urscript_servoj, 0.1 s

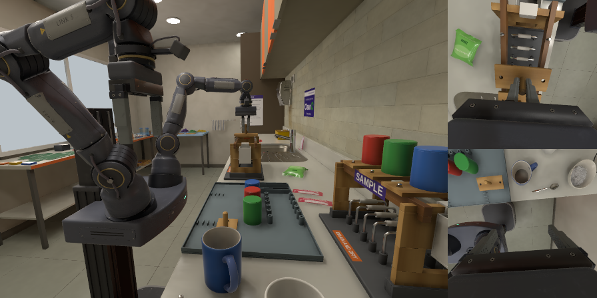R joints -18 -19 -21 96 -27 100 -8, 260 -384 304, 0 0 -100, 0 -100 0, 110. L joints 20 12 10 79 -22 86 -99, 434 390 241, -1 0 -100, -100 -1 1, 13. Torso joints 534. Base. Camera 469 -768 341, -14 97 -18, 99 13 -3
servoj([-0.3124, -0.3334, -0.3710, 1.6714, -0.4770, 1.7468, -0.1344]) # right
rq_move(0) # right
servoj([0.3521, 0.2130, 0.1750, 1.3707, -0.3867, 1.5053, -1.7314]) # left
rq_move(225) # left
set_torso([0.534])
set_base([0.000, 0.000, 0.0000])

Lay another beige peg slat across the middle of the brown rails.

servoj([0.3520, 0.2161, 0.1745, 1.3790, -0.3873, 1.4949, -1.7273]) # left
rq_move(255) # left
set_base([0.000, 0.000, 0.0001])
